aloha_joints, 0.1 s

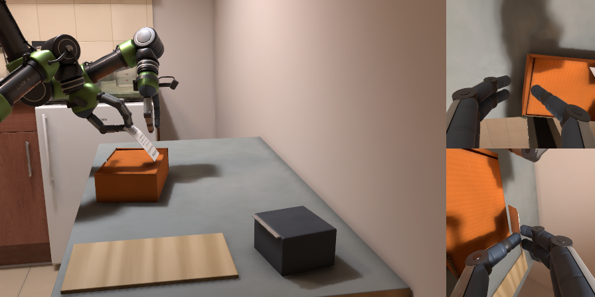R joints -44 -3 123 -14 -110 48, 466 -17 178, 82 -15 -55, 54 -9 83, 0, tips 0 -7 144, 12 6 146, -12 6 146. L joints -2 15 102 43 -113 100, 534 135 141, 4 0 -100, -17 -99 -1, 30, tips 0 24 145, 12 -23 146, -12 -23 147. Torso joints 658. Base. Camera 522 -1218 444, 15 95 -27, 99 -16 0
[-0.037, 0.256, 1.777, 0.757, -1.970, 1.752, 0.24, 0.000, 0.024, 0.145, 0.012, -0.023, 0.146, -0.012, -0.023, 0.147, -0.766, -0.059, 2.150, -0.250, -1.912, 0.836, 0.00, 0.000, -0.007, 0.144, 0.012, 0.006, 0.146, -0.012, 0.006, 0.146, 0.658, 0.000, 0.000, 0.000]

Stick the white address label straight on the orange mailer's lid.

[-0.037, 0.255, 1.778, 0.757, -1.970, 1.752, 0.24, 0.000, 0.024, 0.146, 0.012, -0.023, 0.147, -0.012, -0.023, 0.147, -0.859, -0.023, 2.104, -0.259, -1.921, 0.921, 0.00, 0.000, -0.001, 0.141, 0.012, 0.000, 0.144, -0.012, 0.001, 0.143, 0.658, 0.000, 0.000, 0.000]
